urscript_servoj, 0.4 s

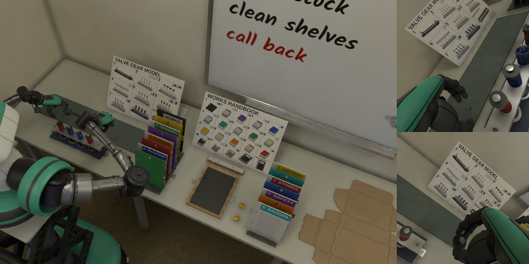R joints 59 44 -64 124 36 -89 68, 455 -86 231, 0 3 -100, 100 1 0, 21, tips 15 26 125, 25 62 126, 5 62 126, -10 43 56, -22 42 51. L joints 22 50 -27 102 56 -57 -5, 502 241 111, 0 0 -100, -85 52 0, 39, tips 15 -20 124, 24 -74 126, 6 -74 125, -10 -40 64, -22 -40 58. Torso joints 298. Base. Camera -294 -872 1576, 55 23 -80, 42 -91 3
servoj([1.0366, 0.7713, -1.1190, 2.1699, 0.6197, -1.5476, 1.1919]) # right
rq_move(199) # right
set_thumb([0.015, 0.026, 0.125]) # right
set_index([0.025, 0.062, 0.126]) # right
set_middle([0.005, 0.062, 0.126]) # right
set_ring([-0.010, 0.043, 0.056]) # right
set_little([-0.022, 0.042, 0.051]) # right
servoj([0.3897, 0.8766, -0.4777, 1.7888, 0.9755, -0.9983, -0.0944]) # left
rq_move(153) # left
set_thumb([0.015, -0.020, 0.124]) # left
set_index([0.024, -0.074, 0.126]) # left
set_middle([0.006, -0.074, 0.125]) # left
set_ring([-0.010, -0.040, 0.064]) # left
set_little([-0.022, -0.040, 0.058]) # left
set_torso([0.298])
set_base([0.000, 0.000, 0.0000])

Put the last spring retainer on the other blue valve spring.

servoj([1.0282, 0.5273, -1.2585, 2.0122, 0.4930, -1.4900, 1.1890]) # right
rq_move(237) # right
set_thumb([0.016, 0.037, 0.122]) # right
set_index([0.023, 0.057, 0.124]) # right
set_middle([0.006, 0.057, 0.123]) # right
set_ring([-0.011, 0.042, 0.056]) # right
servoj([0.3866, 0.8694, -0.4803, 1.7593, 0.9630, -0.9783, -0.0991]) # left
rq_move(150) # left
set_ring([-0.010, -0.041, 0.065]) # left
set_little([-0.021, -0.040, 0.059]) # left
